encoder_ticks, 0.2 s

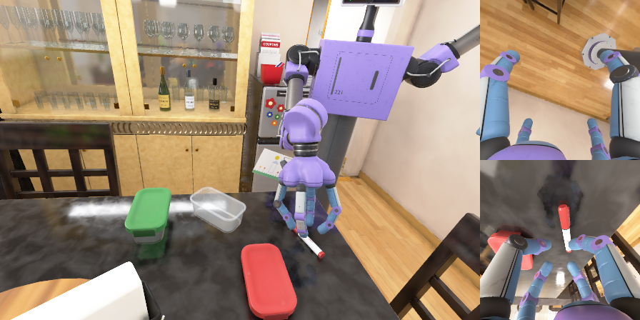R joints 39 -4 84 53 -128 -25, 741 -179 69, 34 19 -92, 20 94 26, 54, tips 0 -37 179, 37 0 179, 0 37 179, -37 0 179. L joints -1 139 117 -69 82 -95, 444 406 292, 0 1 -100, 0 -100 -1, 195, tips 0 110 179, 110 0 179, 0 -110 179, -110 0 179. Camera 1229 -282 494, -87 -15 -48, -21 98 7
2491,2005,3003,2653,587,1766,54,0,-37,179,37,0,179,0,37,179,-37,0,179,2039,3629,3379,1268,2985,967,195,0,110,179,110,0,179,0,-110,179,-110,0,179

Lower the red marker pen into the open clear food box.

2588,1961,2833,2610,519,1760,54,0,-37,179,37,0,179,0,37,179,-37,0,179,2041,3623,3378,1266,2987,967,195,0,110,179,110,0,179,0,-110,179,-110,0,179
